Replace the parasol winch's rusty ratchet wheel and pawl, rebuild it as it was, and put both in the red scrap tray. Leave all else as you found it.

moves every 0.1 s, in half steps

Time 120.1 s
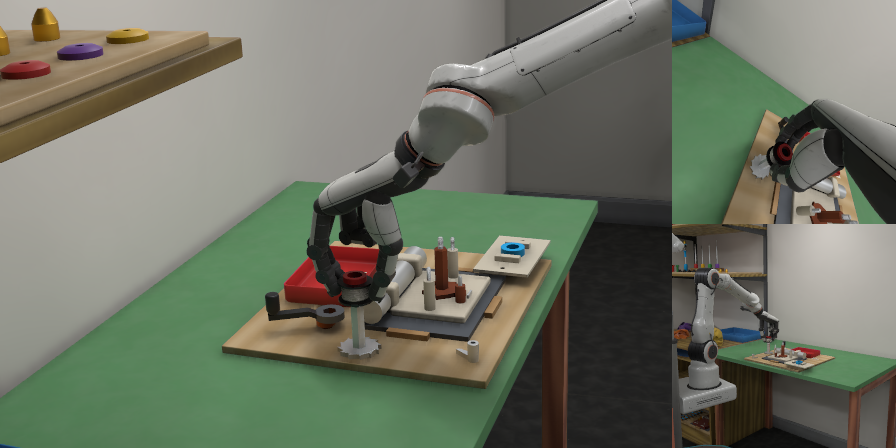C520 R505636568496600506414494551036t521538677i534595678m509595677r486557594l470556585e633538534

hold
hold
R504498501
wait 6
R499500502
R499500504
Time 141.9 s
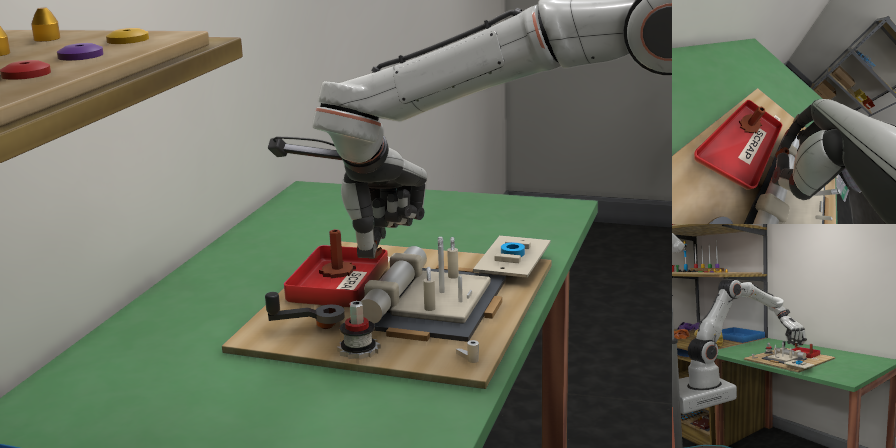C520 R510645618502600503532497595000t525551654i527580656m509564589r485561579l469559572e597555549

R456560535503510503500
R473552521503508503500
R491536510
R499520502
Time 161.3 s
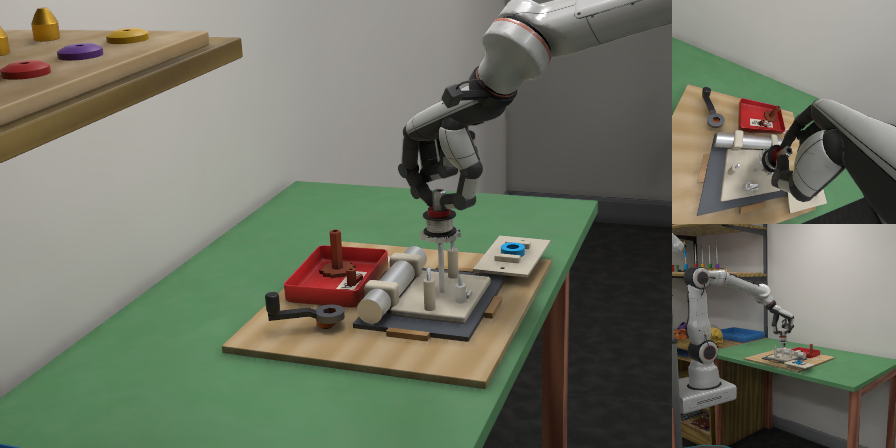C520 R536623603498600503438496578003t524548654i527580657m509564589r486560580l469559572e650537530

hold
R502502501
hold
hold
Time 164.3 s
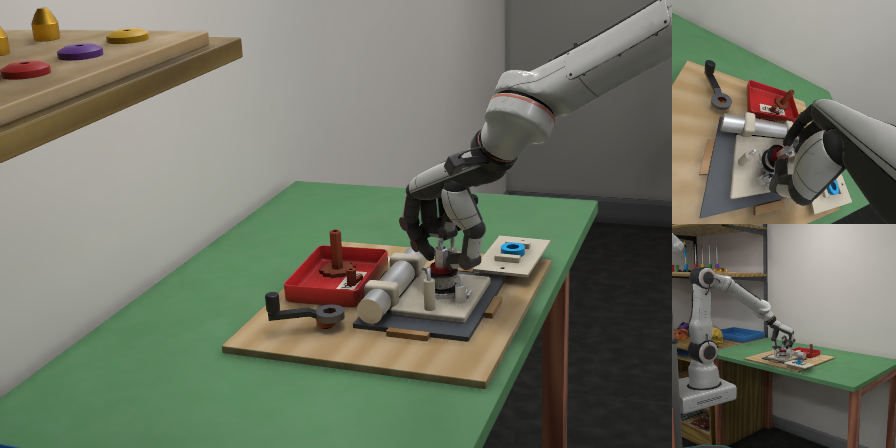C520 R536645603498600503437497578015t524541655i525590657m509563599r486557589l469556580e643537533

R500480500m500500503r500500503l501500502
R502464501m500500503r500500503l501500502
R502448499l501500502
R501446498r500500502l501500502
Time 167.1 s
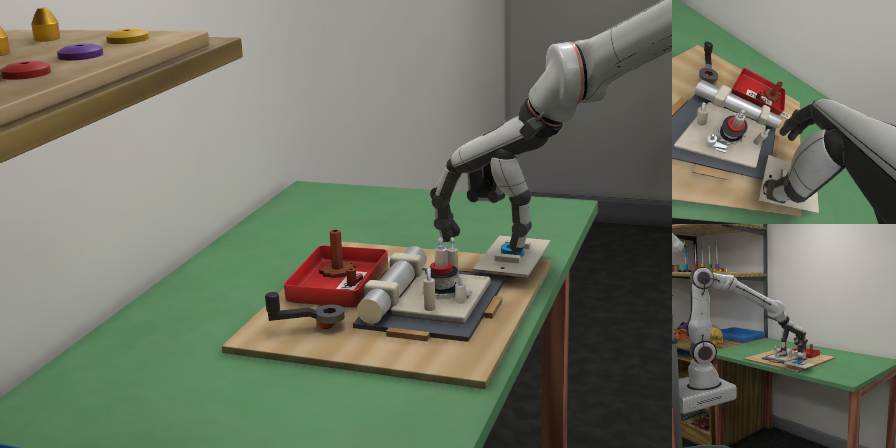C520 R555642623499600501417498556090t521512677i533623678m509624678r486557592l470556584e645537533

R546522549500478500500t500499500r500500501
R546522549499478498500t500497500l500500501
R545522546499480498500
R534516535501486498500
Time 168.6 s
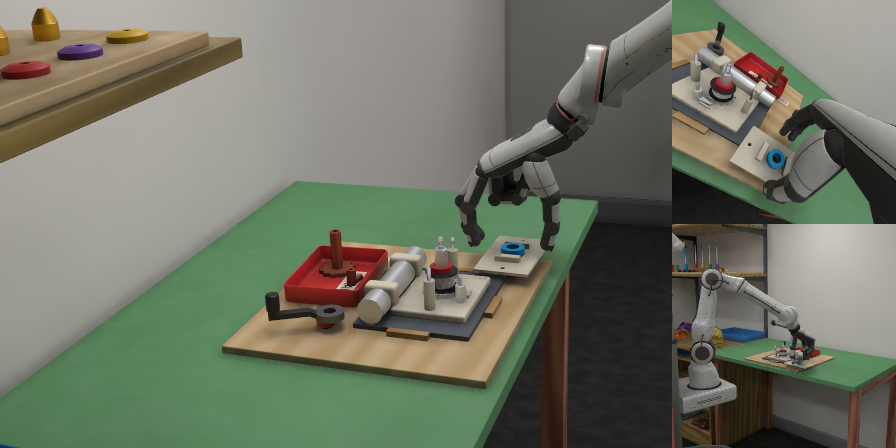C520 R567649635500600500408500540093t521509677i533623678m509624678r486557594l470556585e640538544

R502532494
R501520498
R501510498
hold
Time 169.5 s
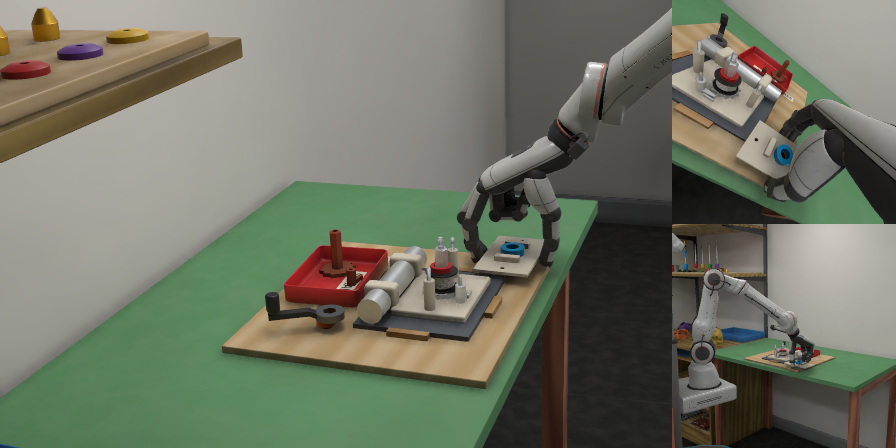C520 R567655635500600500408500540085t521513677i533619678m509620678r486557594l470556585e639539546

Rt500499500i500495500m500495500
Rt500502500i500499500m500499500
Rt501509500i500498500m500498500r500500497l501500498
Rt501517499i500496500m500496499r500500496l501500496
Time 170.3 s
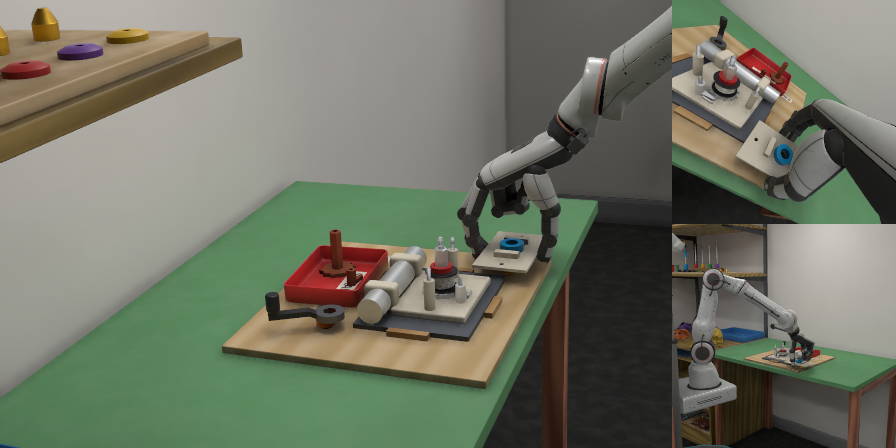C520 R567652635500600500408500540081t522515677i533618678m509618678r486557588l470557579e640539545

R488430484t500516499r500501496l500501497
R472420469498498499500
R457420454r500501496l500501497
R445436440501498498500
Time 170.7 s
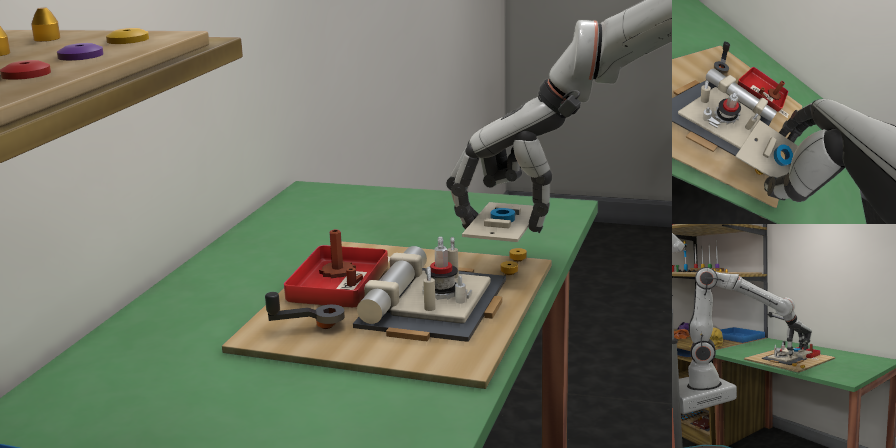C520 R563638630500600500408500540081t521515677i533617678m509617678r486558584l470558576e643538537

R435452429r499501497l500501497
R432468426500496500500
R429476423r499502498l500501499
R432486426498498501500
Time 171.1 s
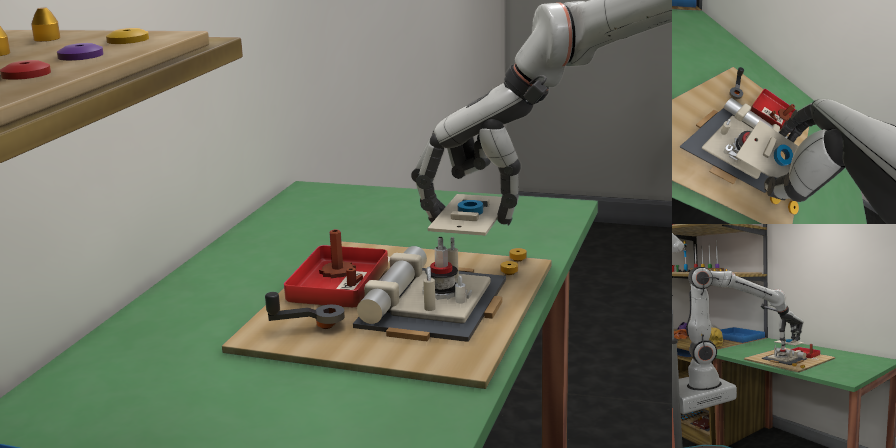C520 R546628613501600501408501538081t521515677i533617678m509617678r486559580l469559572e646537532

R441496433
R456516452
R475532472499498502500
R489534488
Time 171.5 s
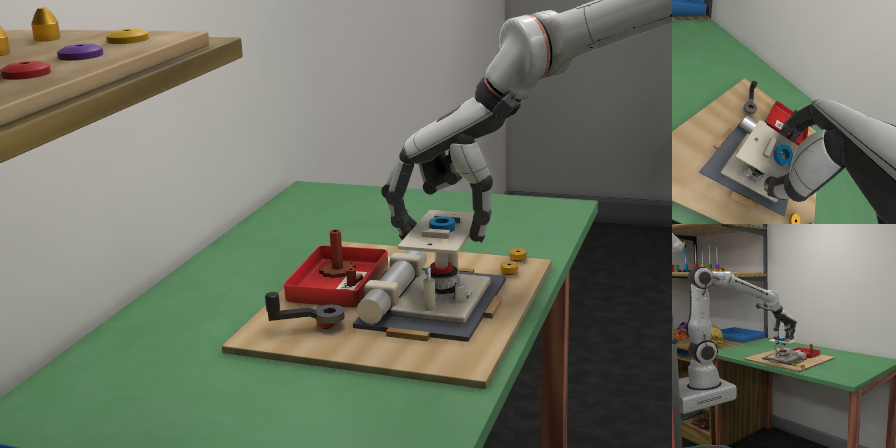C520 R536631602501600501407501537081t521515677i533617678m509617678r485560580l469560572e645537532

R499526498
R502514501
hold
hold
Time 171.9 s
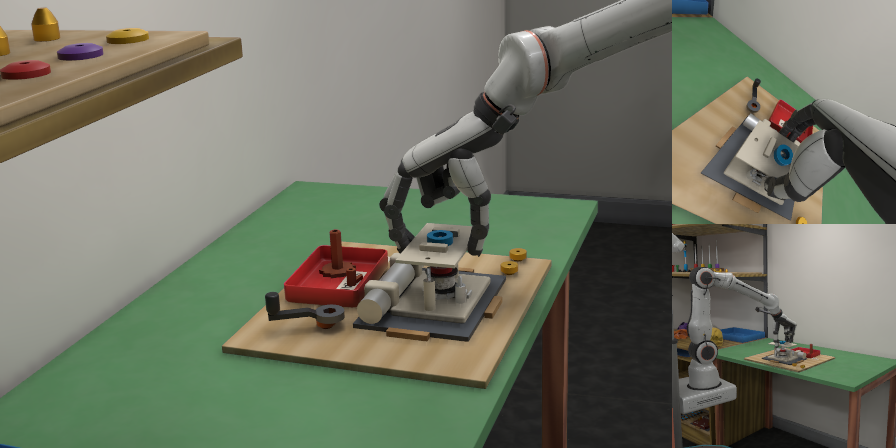C520 R535635601500600500407500537081t521515677i533617678m509617678r485560580l469560572e644537533

hold
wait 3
R501498502498500499500
R503500505496500499500
R503502505
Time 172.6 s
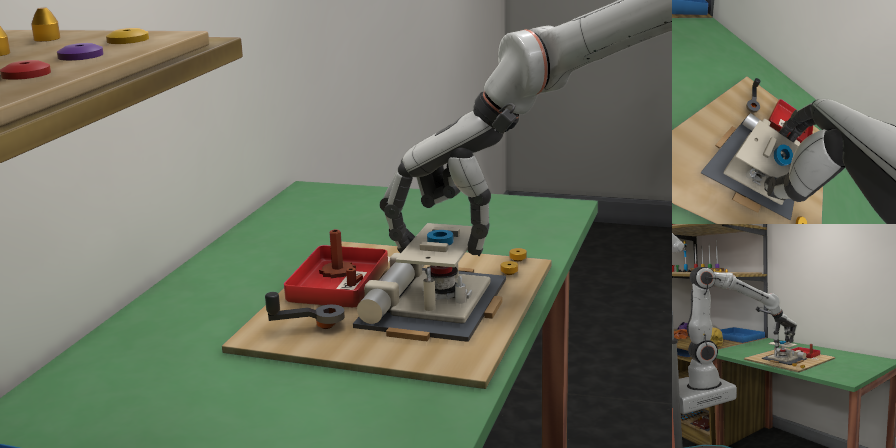C520 R536635602501600499407501537081t521515677i533617678m509617678r485560580l469560572e643537534

R502506501
R501506498
R501506498
R502506501
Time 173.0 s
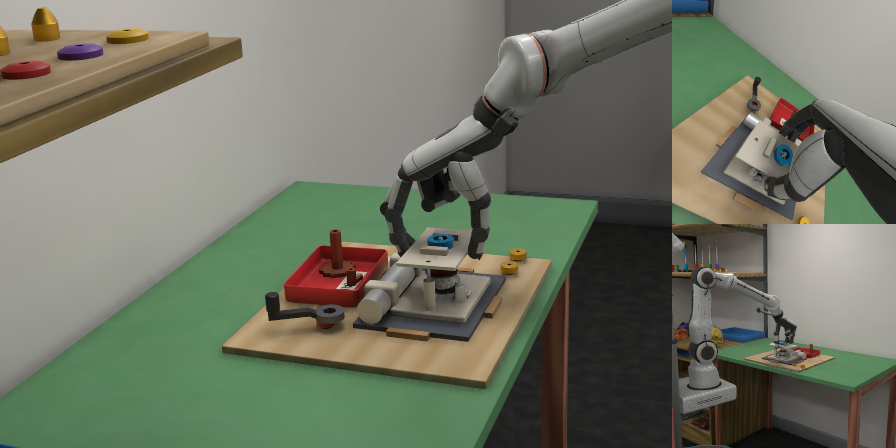C520 R536637602501600499407501537081t521515677i533617678m509617678r485560580l469560572e643537534

R502508501
R502508501
R502506501
R502504501
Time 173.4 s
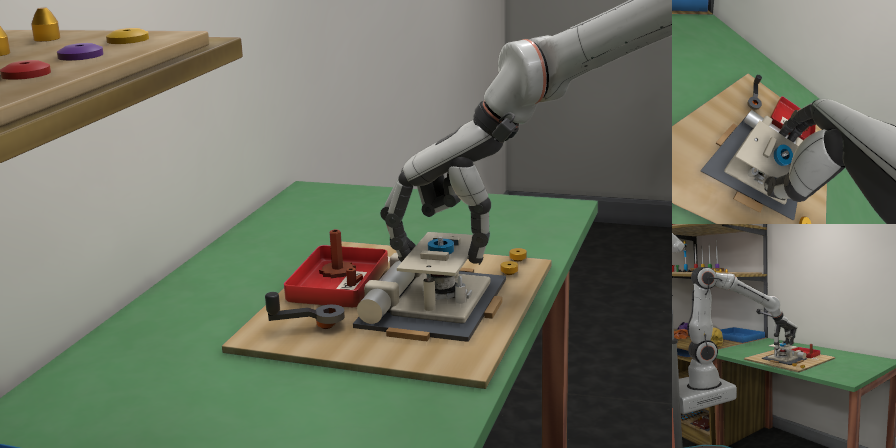C520 R536639602501600499407501537081t521515677i533617678m509617678r485560580l469560572e642537535

R501502498
hold
R502500501
hold
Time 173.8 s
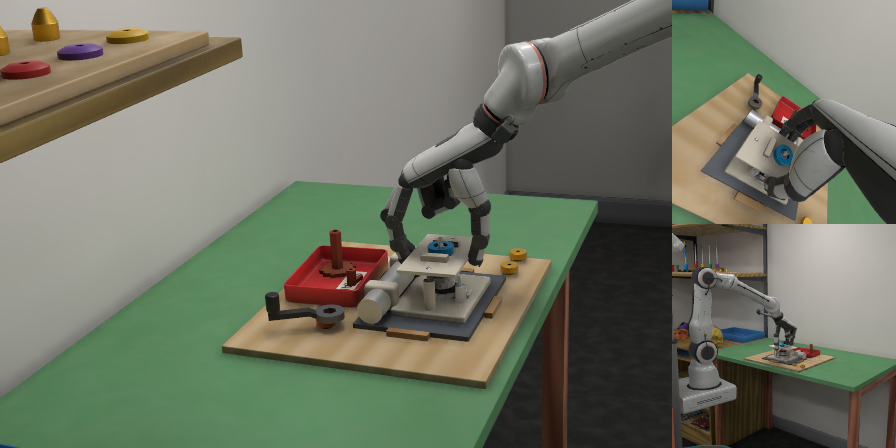C520 R536639602501600499407501537081t521515677i533617678m509617678r485560580l469560572e642537535

hold
R501504498
R501512498
R502514501
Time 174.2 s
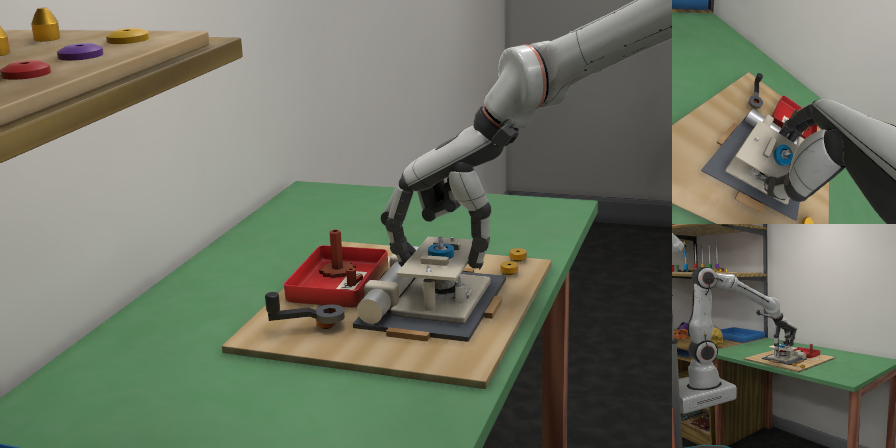C520 R536641602501600499407501537081t521515677i533617678m509617678r485560580l469560572e642538535

R502510501
R502504501
hold
hold
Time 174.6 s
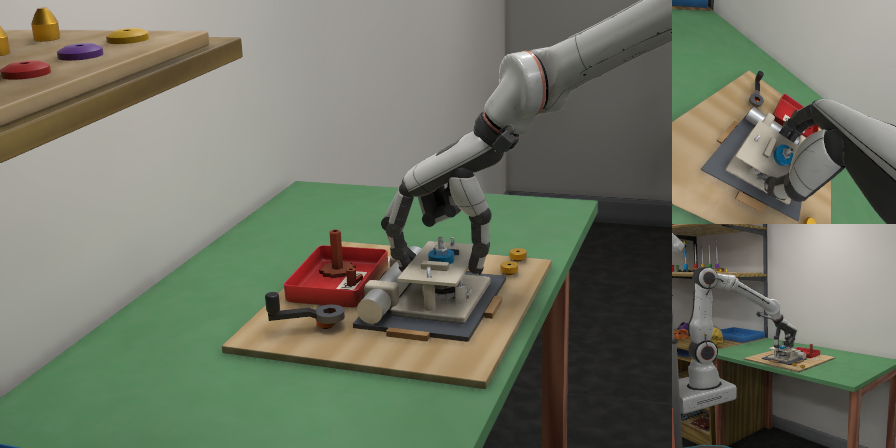C520 R536642602501600499407501537082t521514677i534617678m509617678r485560580l469560572e641538536

Rt501508500i500496500m500496500
Rt500499500i500499500m500499500
Ri500501500m500501500
Rt500499500i500502500m500502500
Rt500499500i500503500m500503500
Rt500498500i500503500m500503500
Rt500496500i500504500m500504500r500500504l501497503
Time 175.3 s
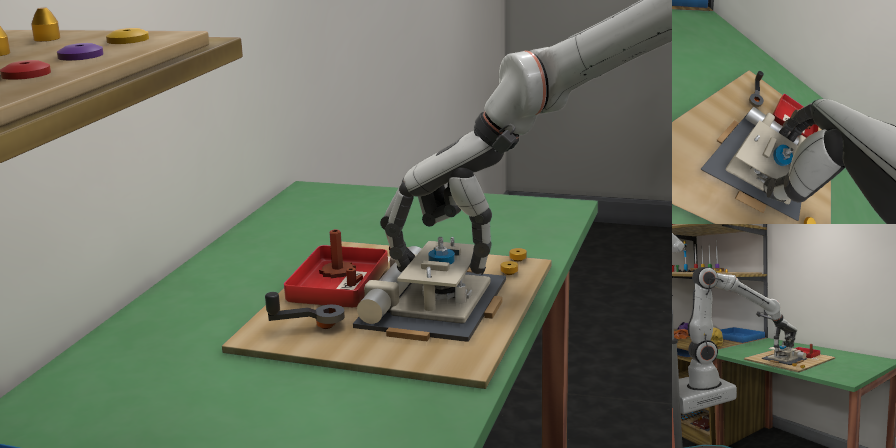C520 R536642602501600499407501537087t521512677i534621678m509620678r485560580l469560572e641538536

Rt500497500r500498505l500498504
Ri500502500m500502500r501496506l501497508
Rr500498508l501499505
R500492500
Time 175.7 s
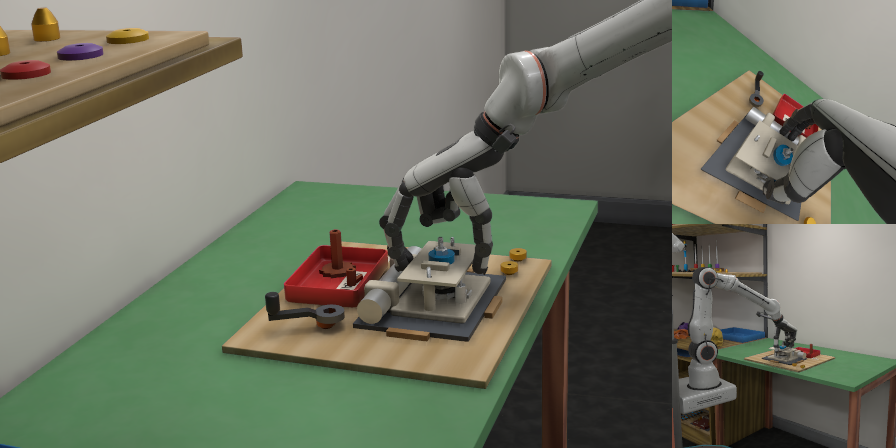C520 R536642602501600499407501537093t521509677i534623678m509623678r486557588l469556580e641538536

R500480500r500501505l501500502
R501472498r500500503l500500502
R502474499r500500503l500500502
R502482501l500500502
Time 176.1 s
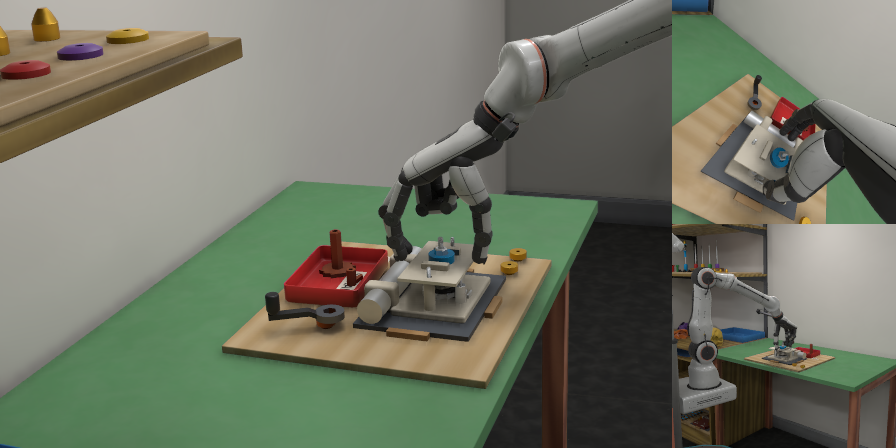C520 R536638602501600499407501537093t521509677i534623678m509623678r486557593l469556582e643537534

Rl501500502
hold
hold
R504480501500502500500t500505500i500494500m500494500
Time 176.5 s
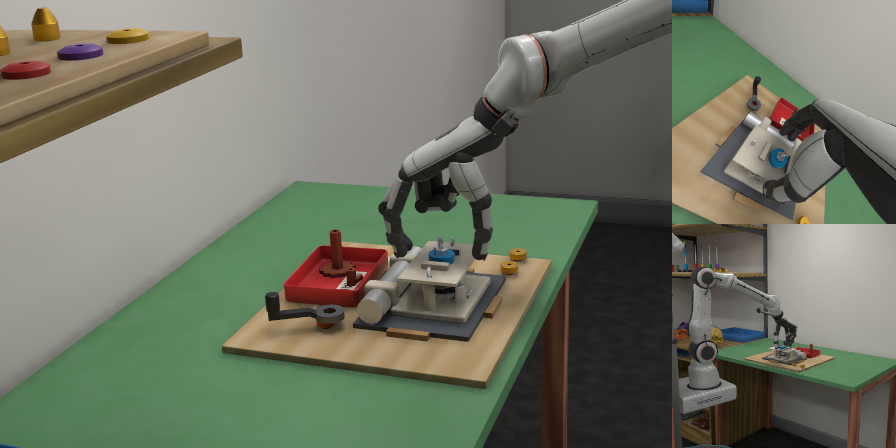C520 R536637602501600499407501537093t521509677i534623678m509623678r486557594l470556584e643537534

R508462507500504500500t500511500i500488500m500489500l500499501
R528452525500506500500t500511500i500488500m500488500
R550460544500508500500t500511500i500488500m500488500
R563482554500508500500t500510500i500488500m500488500
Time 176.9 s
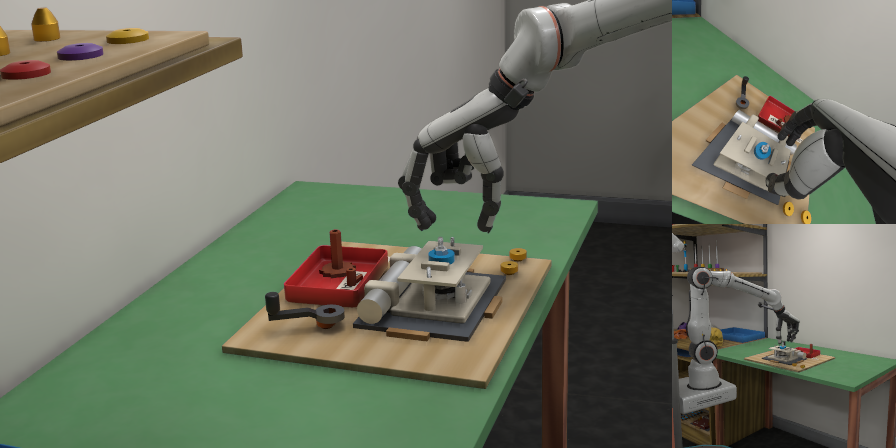C520 R543628609500600499409500542064t521523677i534607678m509608678r486557594l469555585e646537531

R568506560500508500500t500509500i500488500m500488500
R569526562500508500500t500510500i500489500m500488500
R568536560502510499500t500510500i500495500m500495500
R561548553502510499500t500501500i500499500m500499500
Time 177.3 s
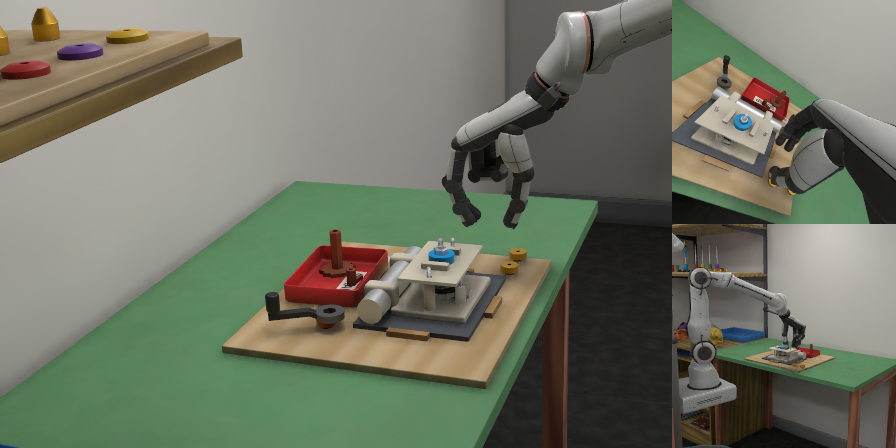C520 R558634621500600499412500548040t522535677i534596678m509596678r486557594l469555585e647537531

R552558544502508499500t500503499i500497499m500497499r500500498l501501499
R535560529502508499500t500502500i500498500m500498500r500500499l501500500
R522556517502506499500t500505500
R510542507t499500500i500501500r500500501
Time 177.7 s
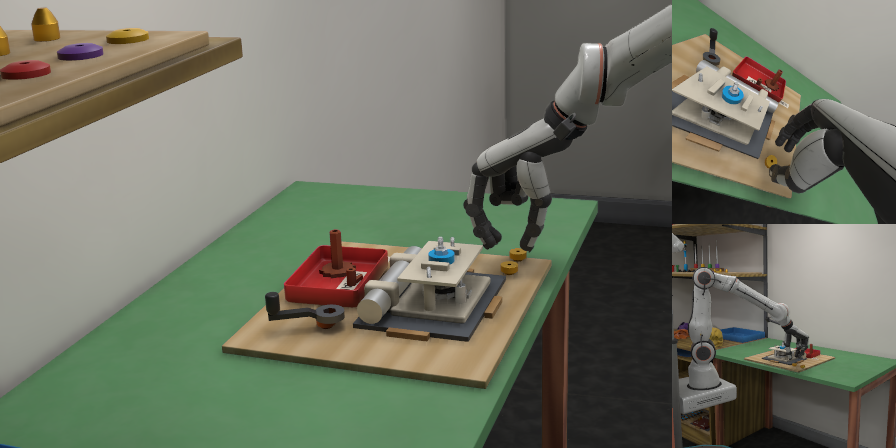C520 R565647627500600499415500552035t522537677i534594678m509594678r486557593l470555585e644537535

R503526503501502498500t500504499i500498499m500498499r500500499l500500499
R502512501t500502500i500499500m500499500r500500501l500501500
R501504498502502501500t500503500m500499500r500500499
Rt500505499i500499500m500498499r500501497l500501498
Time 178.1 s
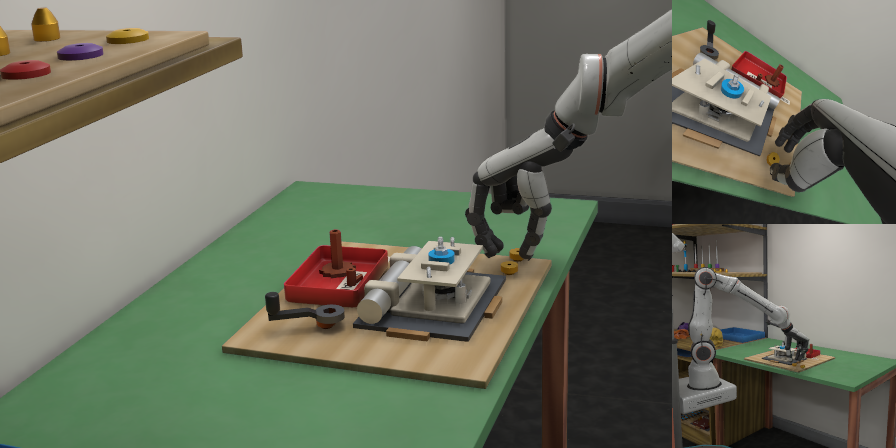C520 R565649628500600500415500553032t521540676i534593678m509593678r486557594l470556585e643538537

Rt500499500i500501500m500501500r500500501l500499500
Rr500500502
Rt500497501r500500502
Rl501500500
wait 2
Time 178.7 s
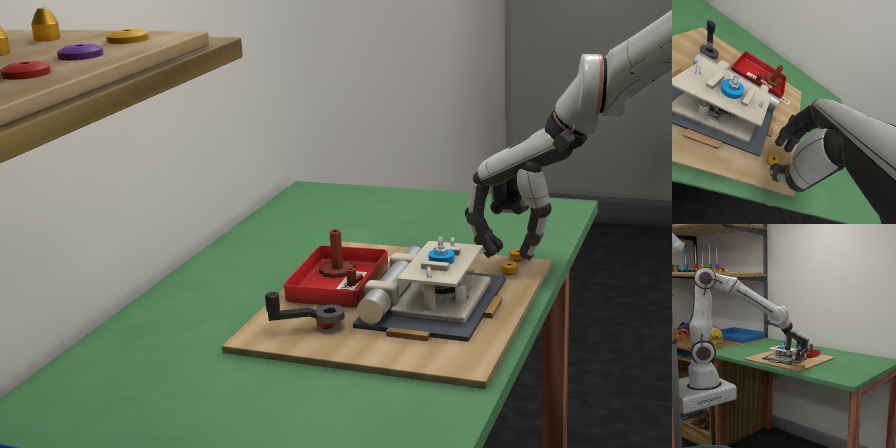C520 R565649628500600500415500553034t521539677i534594678m509594678r486557594l470555584e643538536

R502516499
R503532497
R501532496
R501522498
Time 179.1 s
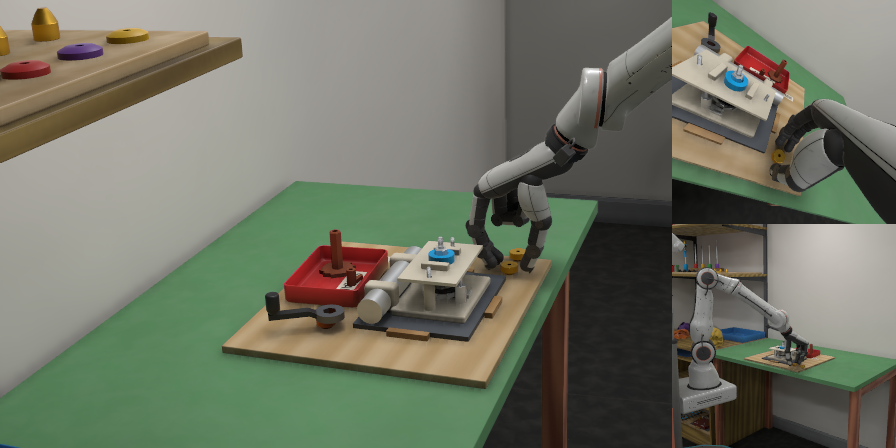C520 R565655627500600500415500553034t521539677i534594678m509594678r486557594l470555584e642538538

hold
R502502499
hold
hold
Rt500503500i500498500m500498500
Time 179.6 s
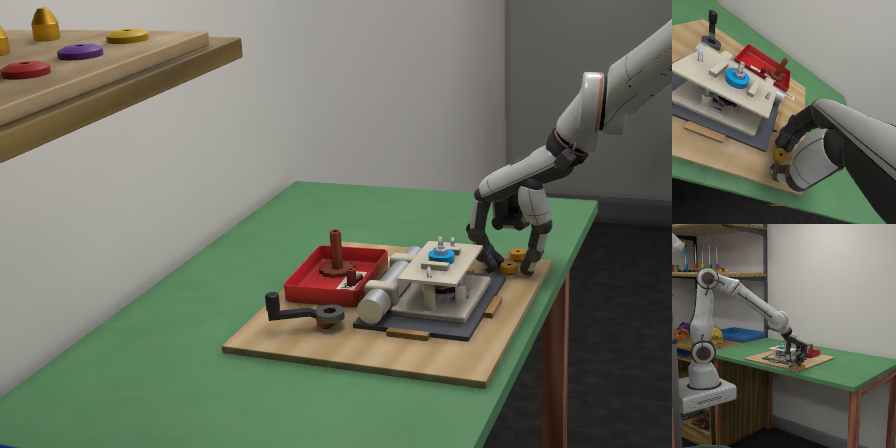C520 R565655627500600500415500553033t521539677i534594678m509594678r486557594l470555584e642538539

Rt500505500i500496500m500496500
R500500500t500505500m500496500
Rt500506499i500496500m500496500
Rt500505499i500496500m500496500
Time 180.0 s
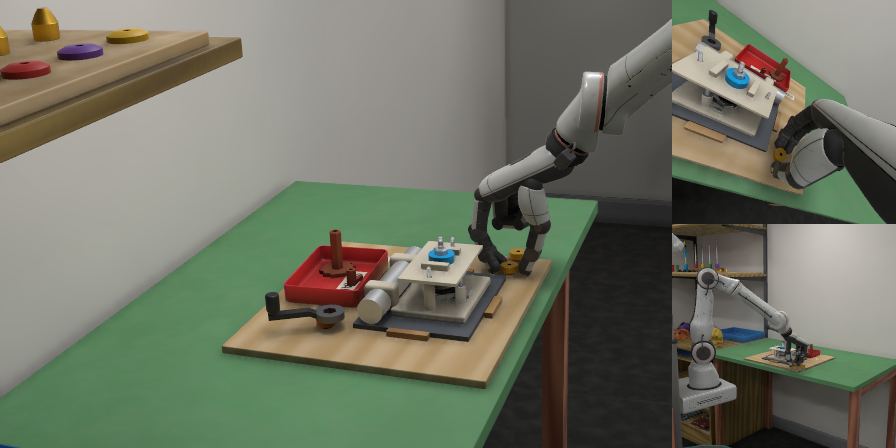C520 R565656627500600500415500553023t521544677i534589678m509589678r486557594l470555584e642538539

Rt500505500i500496500m500496500
Rt500499500i500496500m500501500
Ri500499500m500501500
Rt500504499m500498499r500500499
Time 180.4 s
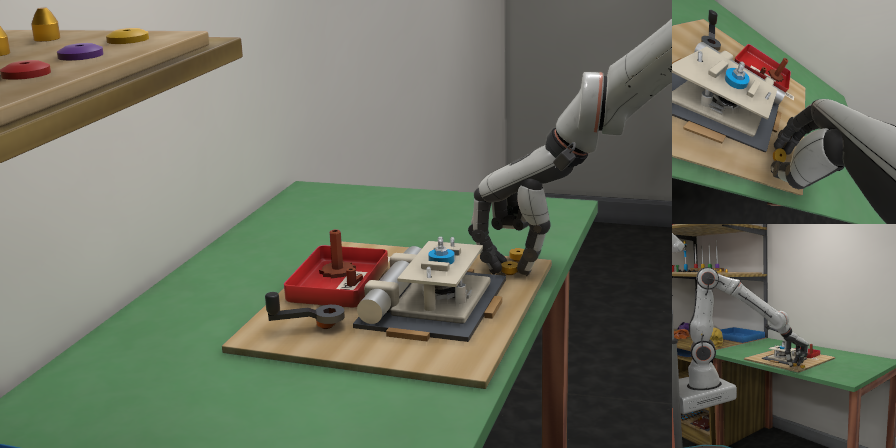C520 R565656627500600500415500553022t521544677i534586678m509588678r486557594l470555584e642538539

Rt501509498i499498499m500495499r500500496l500501497
R500498500t500506499i499499499m500497499l501500496
R500488500i499498499r500500496l501501496
R501472498500498500500t500506499m500497499r500500496l501501496
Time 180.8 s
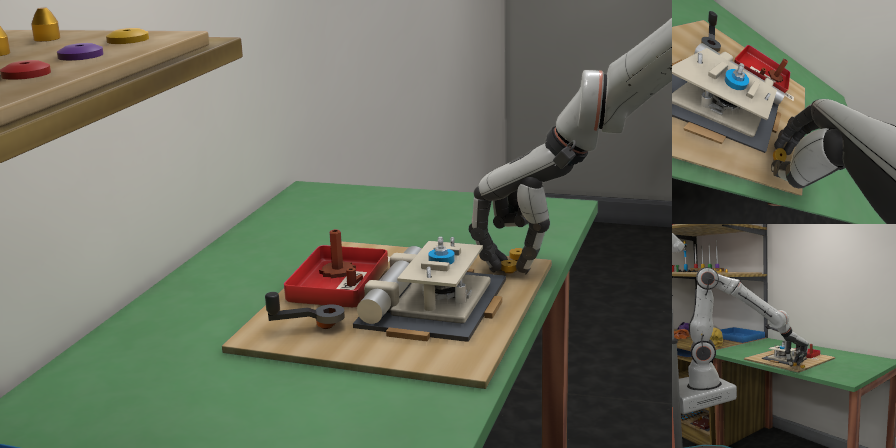C520 R565654627500600500415500553020t521546677i533587678m509587678r486557589l470556580e642538539

R497446495500496500500r500500496
R492424491500494500500t501507498i500497499m500496499r500501496l500501497
R483412480500494500500t501507498r499501496l500501497
R474416467498494499500t501508498i500496499m500495498r499501496l500501497
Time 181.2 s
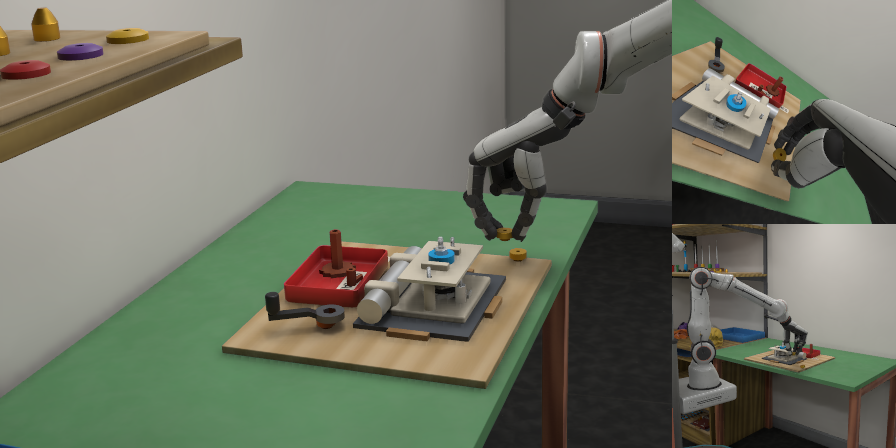C520 R562638624500600500413500550019t521546676i534586677m509587678r486558584l470558576e646537532

R460426451498492499500t501509498r499501496l500501497
R450442442500492500500i499496499
R443458433500494500500m499495498r500502498l500501498
R438472426498494499500
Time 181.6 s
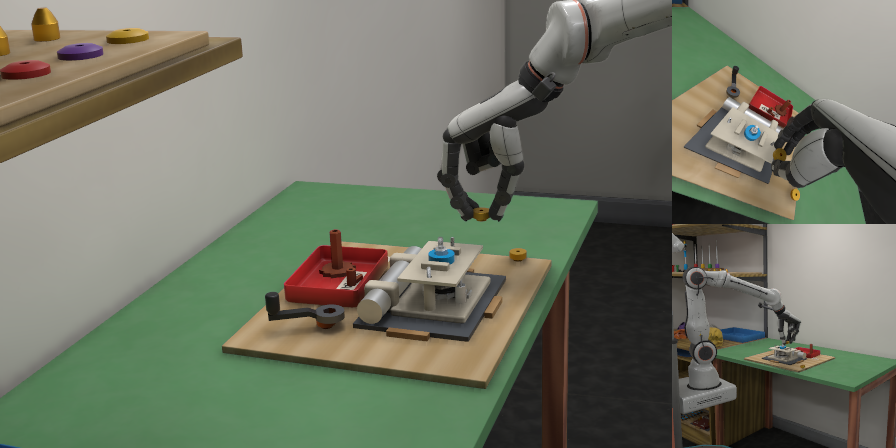C520 R551627611501600501411500545019t521546677i534586677m509587678r486559581l469559573e650538527

R437484425498492501500
R437490425498492501500r500502499
R438498426498494501500
R440508428499494502500
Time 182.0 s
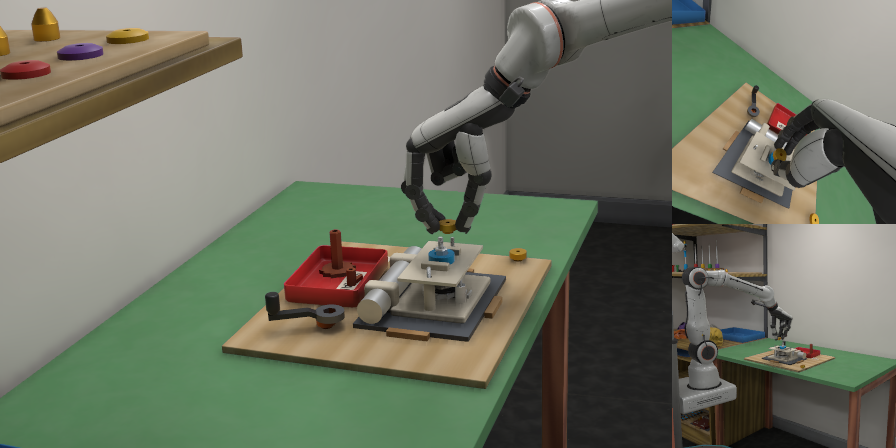C520 R537625594501600500409501541019t521546676i534586678m508587678r486561580l469559572e651538528

R454524445499494502500
R470538462498494501500
R487536481
R497526495
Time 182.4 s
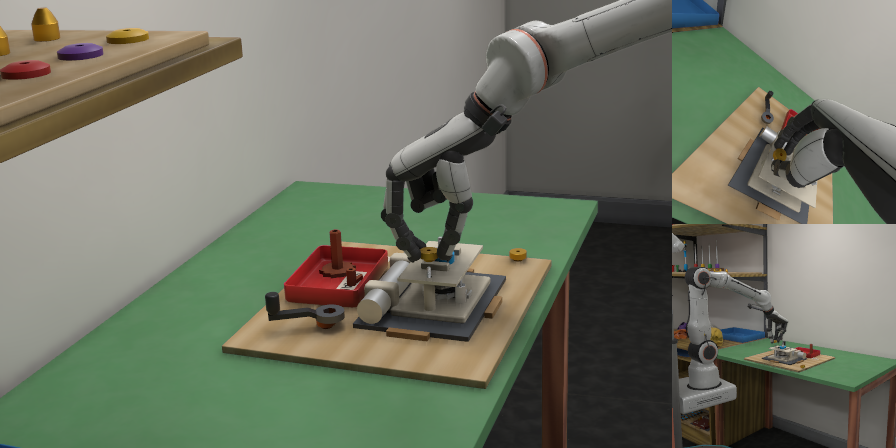C520 R531632587501600500407501537019t521546676i534586678m508587678r486561580l469559572e648537530

R502514501
hold
hold
hold
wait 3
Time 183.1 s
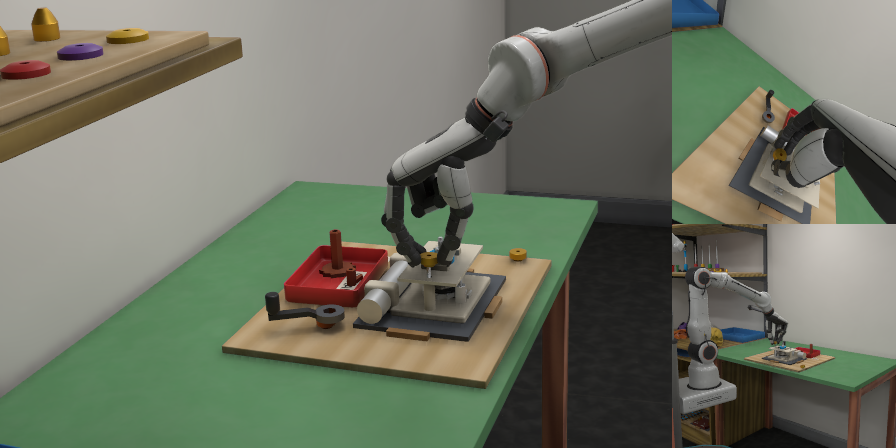C520 R531633587500600500407500538019t521546676i534586678m508587678r486561580l469559572e648537531

R501500502501500502500
R500500506503500503500
R499502504
R499504502
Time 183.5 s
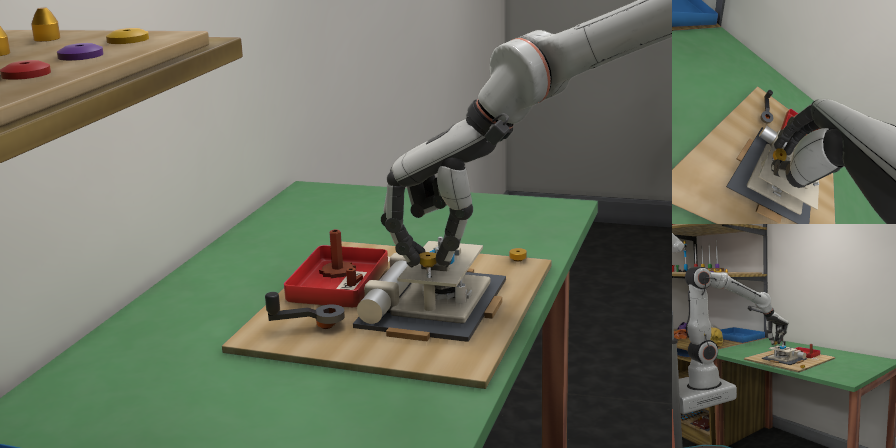C520 R530634588499600501407499538019t521546676i534586678m508587678r486561580l469559572e648537530

R502506501
R502504501
R500502500
R500502500
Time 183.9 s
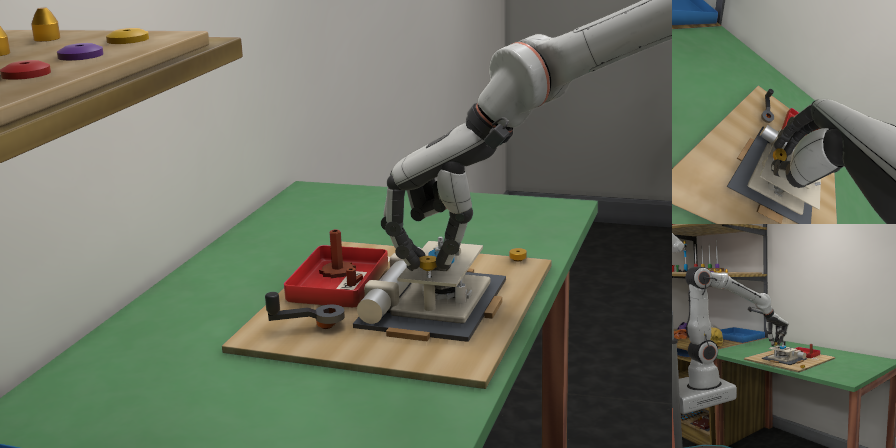C520 R531635588499600501407499538019t521546676i534586678m508587678r486561580l469559572e647537531

hold
hold
hold
R502502501
R502506501498500499500
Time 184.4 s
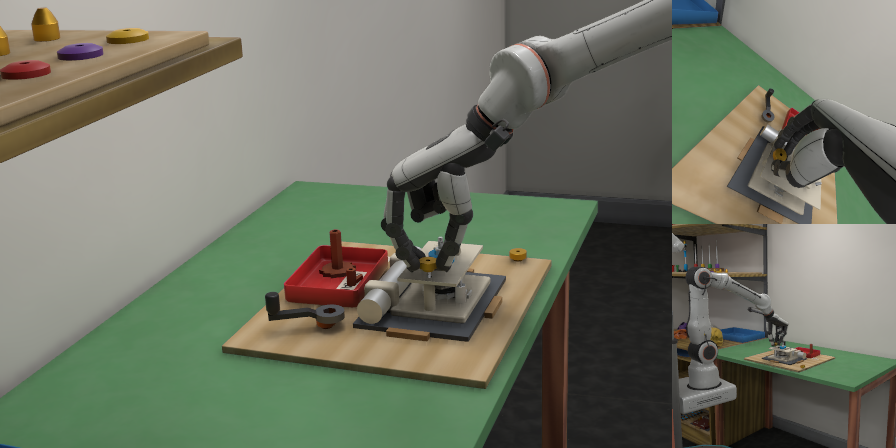C520 R531636588499600501407499537019t521546677i534586678m508587678r486561580l469559572e647537531

R502508501
R500506500
hold
Rt500509497m500495498
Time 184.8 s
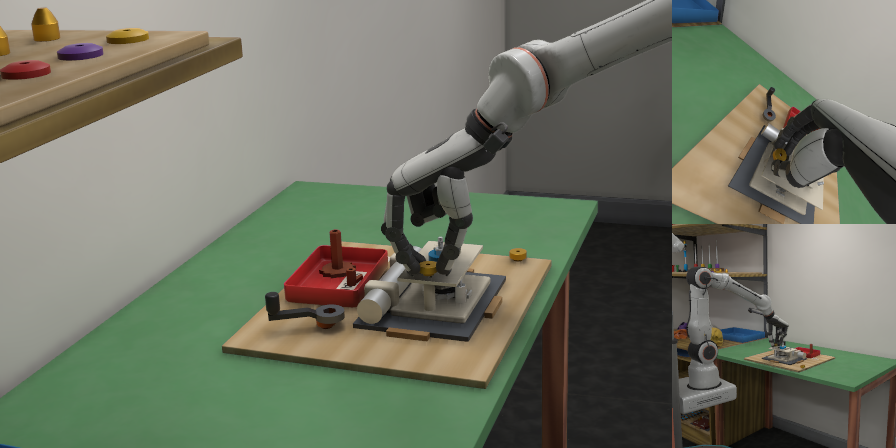C520 R530637588499600500407499537019t521546677i534586678m508586678r486561580l469559572e647537531

hold
hold
Rt500504499i500498500m500498499
Rt501500500i500501500m499500500
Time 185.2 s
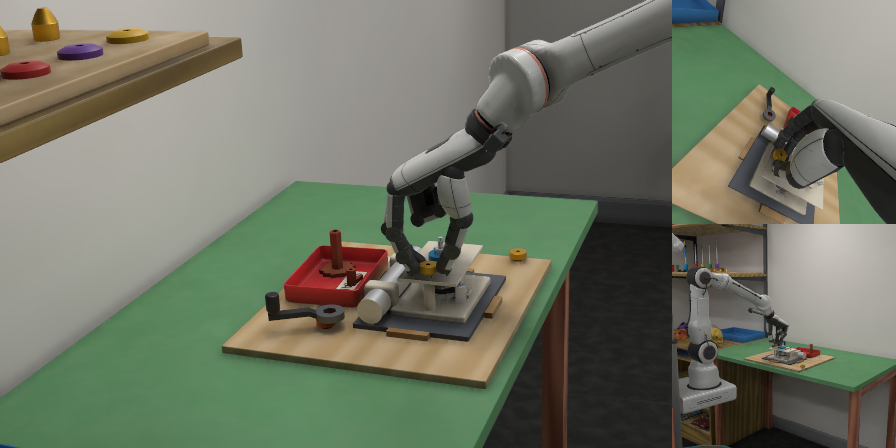C520 R530637588499600500407499538019t521546676i534586678m508587678r486561580l469559572e647537531

Rt500499500m500501500
Rt500499500i500502500m500502500
Rt500498500i500502500m500502500
Rt500497500i500503500m500503500
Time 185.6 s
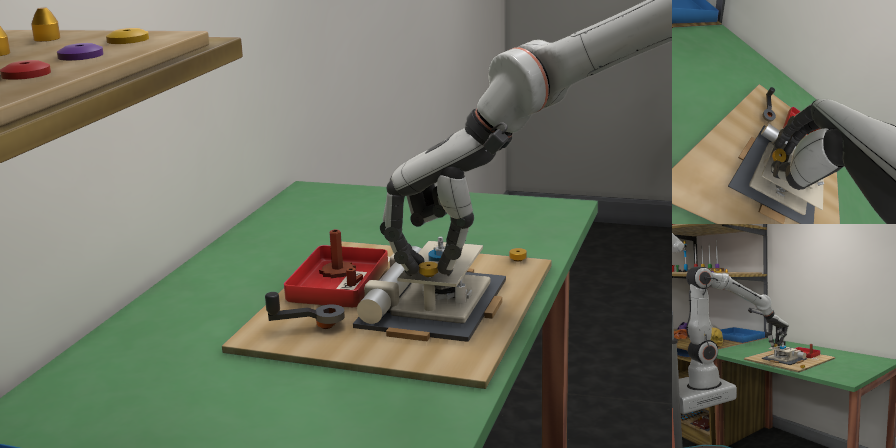C520 R530637588499600500407499538024t521543676i534589678m508589678r486561580l469559572e647537531

Rt500495500i500504500m500505500r500497504l501498504
Ri500504500m501504500r500496505l500498504
R502500501r500497509l501497505
Rr500499507l501499507
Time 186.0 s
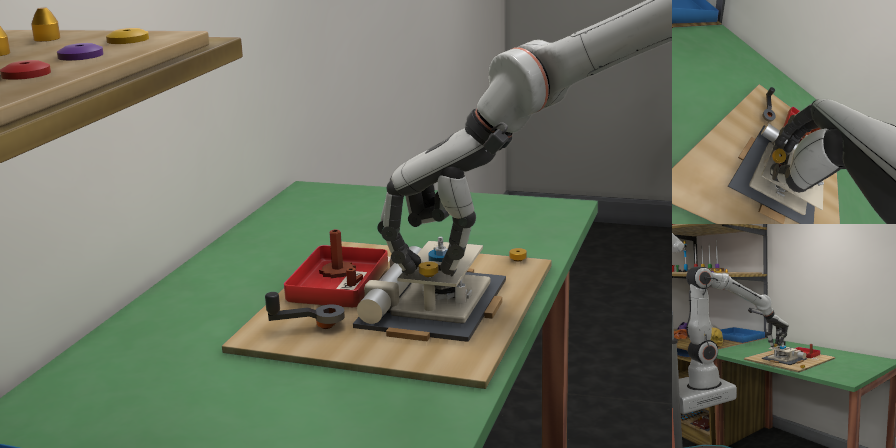C520 R530637588499600500407499537033t521539676i534593678m509593678r486557587l469556578e647537531

R494500500r500500506
R477502501l500500505
R467504499r500500503
R465502492t501502500
